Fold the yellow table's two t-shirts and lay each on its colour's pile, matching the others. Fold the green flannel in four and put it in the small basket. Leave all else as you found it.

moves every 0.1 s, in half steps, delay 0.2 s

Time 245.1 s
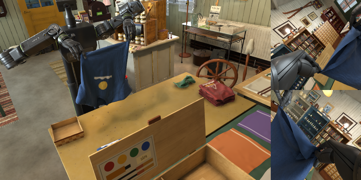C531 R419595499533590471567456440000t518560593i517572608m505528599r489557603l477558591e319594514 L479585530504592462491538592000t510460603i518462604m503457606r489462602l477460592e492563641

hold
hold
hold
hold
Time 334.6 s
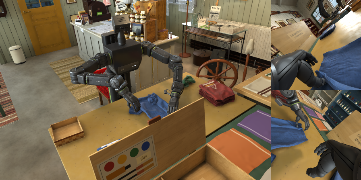C531 R479689515500600500586500449049t513508604i518570606m503570605r490571602l477572592e389645555 L537713522488594468533534588049t513492605i518430605m503429606r490429602l477428592e560667629

L477442523e520452511
L481456529500506500500e519468517
L485472536500510500500
L489482542500514500500
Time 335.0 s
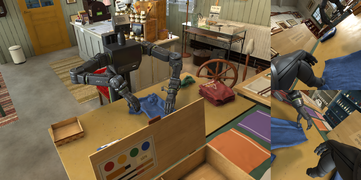C531 R479689515500600500586500449049t513508604i518570606m503570605r490571602l477572592e389645555 L532705522488594467533535588049t513492605i518430605m503429606r490429602l477428592e561660628

L492486550500516502500
L494488556500516502500
L496490560500516500500
L498490562500514500500
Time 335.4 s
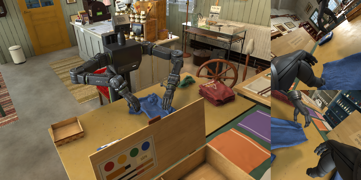C531 R479689515500600500586500449049t513508604i518570606m503570605r490571602l477572592e389645555 L529700529486594468539535585049t513492605i518430605m503429606r490429602l477428592e566658633

L498490564500514500500
L498492566502514500500
L498494568502514500500
L498494566502514500500e523502545
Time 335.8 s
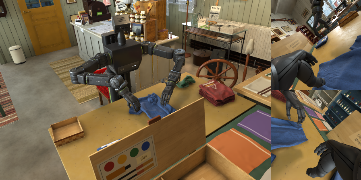C531 R479689515500600500586500449049t513508604i518570606m503570605r490571602l477572592e389645555 L529699539483594469547535581049t513492605i518430605m503429606r490429602l477428592e571659641

L498496564500514500500e521502545
L496496562500514502500e519502545
L494496560500514502500
L492496558502514500500
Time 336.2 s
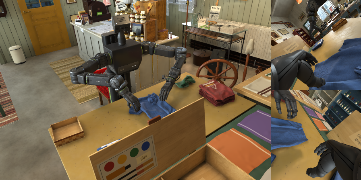C531 R479689515500600500586500449049t513508604i518570606m503570605r490571602l477572592e389645555 L529698549481594471553534578049t513492605i518430605m503429606r490429602l477428592e576659650

L490498556502512500500
L488498550500512500500
L489498544500510500500
L491498530500508500500
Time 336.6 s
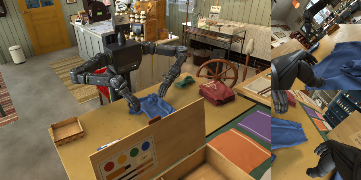C531 R479689515500600500586500449049t513508604i518570606m503570605r490571602l477572592e389645554 L528698561479594473559534573049t513492605i518430605m503429606r490429602l477428592e579659658

hold
hold
hold
hold
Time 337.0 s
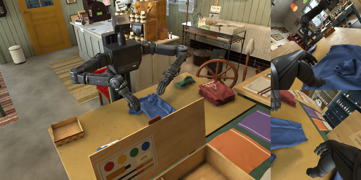C531 R479689515500600500586500449049t513508604i518570606m503570605r490571602l477572592e390645554 L526697567477594474563535570049t513492605i518430605m503429606r490429602l477428592e580660662

hold
hold
L498500502
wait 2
L494498514500504500500
L487498526500506500500
L483500533500508500500
L483504535500508500500
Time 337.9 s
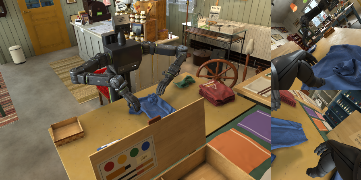C531 R479689515500600500586500449049t513508604i518570606m503570605r490571602l477572592e390645554 L526698567477594474563534569049t513492605i518430605m503429606r490429602l477428592e580660662

L483508535500508500500
L483512533500508500500
L483514533500508500500
L483514531500508500500
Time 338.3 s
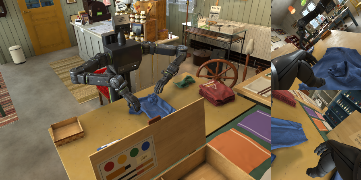C531 R479689515500600500586500449049t513508604i518570606m503570605r490571602l477572592e390645554 L523698572476594475566534566049t513492605i518430605m503429606r490429602l477428592e581661665

L481514531500508500500e502504512
L483516529502508500500e502502510
L487510520
hold
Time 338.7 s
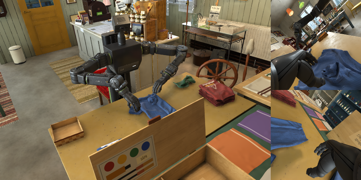C531 R479689515500600500586500449049t513508604i518570606m503570605r490571602l477572592e390645554 L520701579475594476570534563049t513492605i518430605m503429606r490429602l477428592e581662668

hold
hold
R506500500 L496512500
R514500498500502500500 L490526498
R518502497500504500500 L486536496
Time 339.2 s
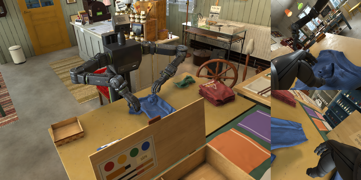C531 R479689515500600500586500449049t513508604i518570606m503570605r490571602l477572592e390645554 L518702581474594478571534561049t513492605i518430605m503429606r490429602l477428592e581662669

R520502497500506500500 L484536493
R520502497 L484532491
R522502499498504500500 L480526489
R524504497498506500500 L476520487
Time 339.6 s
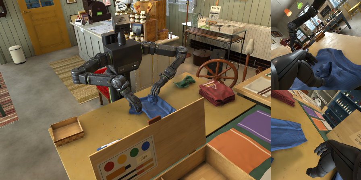C531 R482690514500600500585500448049t513508604i518570606m503570605r490571602l477572592e392645553 L516708580474594478571534561049t513492605i518430605m503429606r490429602l477428592e580664667

R524504497500508500500 L472514485
R526504497500510498500 L467508483
R528506495500510498500 L463506479e489498460
R530506495498510500500 L459502477e487496456
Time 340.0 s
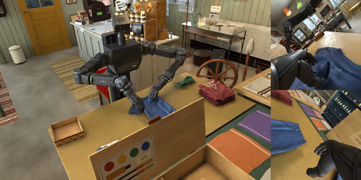C531 R486691513500600500583500445049t513508604i518570606m503570605r490571602l477572592e397645552 L513712577474594478571534561049t513492605i518430605m503429606r490429602l477428592e579667663

R530508495498512500500 L457500473e486498453
R530508495500512500500e538494495 L455498472e482500451
R532510493500512500500 L455498470e480498449
R534510493500512500500 L453496470
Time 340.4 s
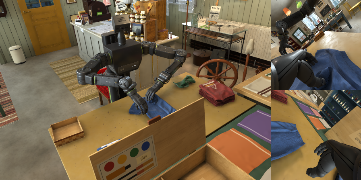C531 R492692512500600500579500439049t513508604i518570606m503570605r490571602l477572592e402645551 L506713573474594478571534561049t513492605i518430605m503429606r490429602l477428592e577666655

R536512495498512500500 L453494470500500498500
R540514495498514500500 L455486470502500496500
R544514495500516500500 L457476471506500492500
R546514496500516500500 L457466471506498490500
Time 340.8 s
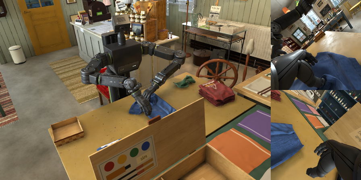C531 R498694510500600500575500434049t513508604i518570606m503570605r490571602l477572592e409645550 L497713567475594478571533561049t513492605i518430605m503429606r490429602l477428592e573666646

R548516496500516500500 L457462473508500490500
R548516496498516500500 L459462475506500490500
R546518498498516498500 L459466475508500492500
R540516499498516498500 L461474475506500492500
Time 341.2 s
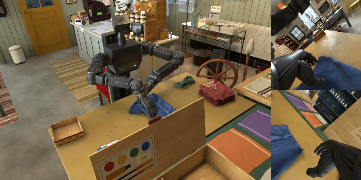C531 R506697509500600501568501427049t513508604i518570606m503570605r490571602l477572592e419646550 L490708562480596482573527563049t513492605i518430605m503429606r490429602l477428592e568662636

R536516501498514500500 L461484475508500490500
R530516501498510500500 L463494475508500490500e456478452
R528518501500508500500 L463500475508500490500
R524518501500508500500 L465504475506500490500
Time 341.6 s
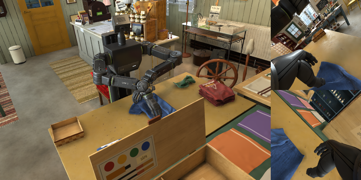C531 R514700508500600500560500420049t513508604i518570606m503570605r490571602l477572592e428648551 L483703557485598487574520564049t513492605i518430605m503429606r490429602l477428592e561658628

R524518503 L467508477506500490500
R520516503498506500500 L469510477506498490500
R518516505498506500500 L469510477506498490500
R516516505500506500500 L471512479506500490500
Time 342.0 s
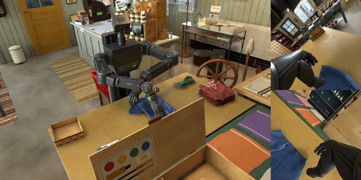C531 R519704508500600500556500417049t513508604i518570606m503570605r490571602l477572592e434650552 L477704552491599493575512565049t513492605i518430605m503429606r490429602l477428592e553655620

R516516505500506500500 L473514479506500492500
R514514504 L473516479506500492500
R512514504498504500500 L475518481506500494500
L482512489
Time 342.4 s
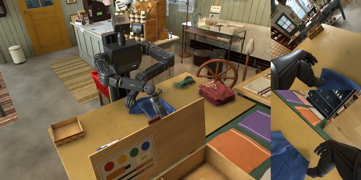C531 R522707508500600500553500415049t513508604i518570606m503570605r490571602l477572592e438651553 L472707548497600497576504565049t513492605i518430605m503429606r490429602l477428592e545655615

R504504504 L492506496500500498500
L498500502
hold
R500498502
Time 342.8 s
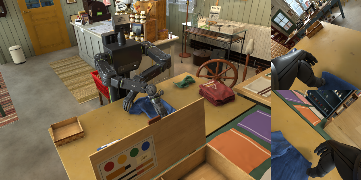C531 R523709508500600500552500414049t513508604i518570606m503570605r490571602l477572592e441653554 L468709545499600500576500565049t513492605i518430605m503429606r490429602l477428592e539656612

L500500502
R498504500 L500504502
R496510500 L500508502
R496514500 L500512502
